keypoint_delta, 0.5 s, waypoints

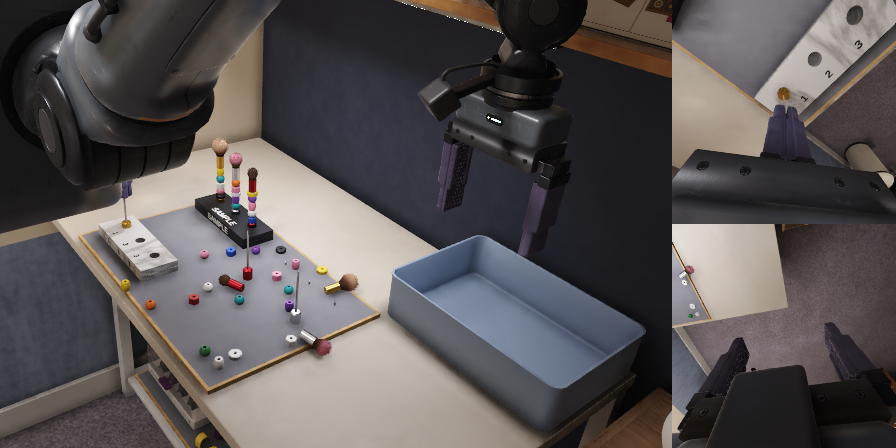R 176 306 573, 0 100 0, 63 0 -78, 94. L -405 668 1263, 0 100 0, -36 0 -93, 2. Base. Camera 792, 4 49 87, 100 -7 0

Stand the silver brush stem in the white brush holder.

R500500500 L500502500491499477508499523 B500500500
